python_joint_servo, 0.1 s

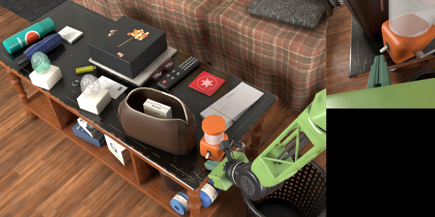R joints -8 65 93 33 -36 161, 1107 66 10, 80 -21 -56, -21 -97 7, 0. Torso joints 377. Camera 717 704 1074, 44 -53 -73, -83 -56 -9
arm.servo_j([-0.137, 1.138, 1.616, 0.580, -0.627, 2.802])
arm.gripper.move(0.000)
torso.move(0.377)

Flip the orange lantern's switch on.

arm.servo_j([-0.132, 1.140, 1.598, 0.572, -0.612, 2.795])
